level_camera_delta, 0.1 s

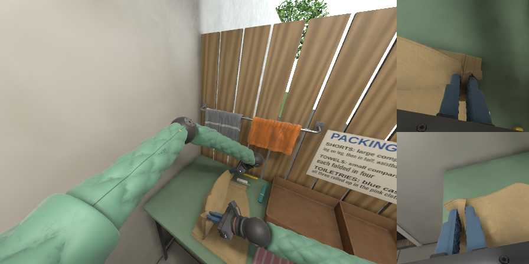R 53 629 368, -75 42 52, 57 0 82, 10. L 233 675 702, -52 78 36, 57 0 82, 10. Base. Camera 819, 0 46 89, 100 0 0

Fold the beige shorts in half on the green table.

R521518486499500499495 L512508492499500499496
